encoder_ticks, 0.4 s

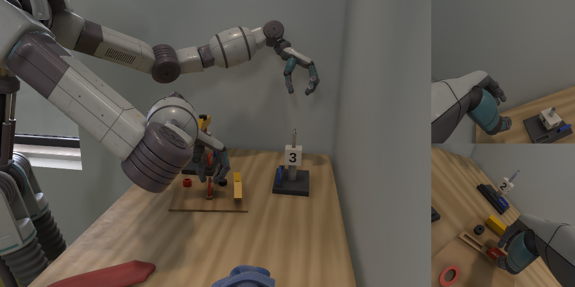R joints 59 25 -83 114 15 -106 86, 534 18 70, -4 -18 -98, 98 -20 0, 20, tips 22 38 153, 33 78 154, 9 78 154. L joints 72 25 -26 53 66 -77 -10, 915 254 309, -14 -34 -93, -92 38 0, 41, tips 21 -28 153, 30 -88 154, 6 -89 154. Torso joints 558. Base. Camera 337 -1180 549, 17 94 -29, 98 -18 0
2716,2329,1106,3340,2219,847,3029,20,22,38,153,33,78,154,9,78,154,2865,2335,1748,2653,2797,1170,1940,41,21,-28,153,30,-88,154,6,-89,154,558,0,0,2048

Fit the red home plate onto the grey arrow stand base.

2714,2329,1095,3330,2215,859,3036,22,21,37,153,33,79,155,9,79,154,2864,2334,1748,2651,2797,1171,1939,41,22,-28,153,30,-89,154,6,-89,154,558,0,0,2048
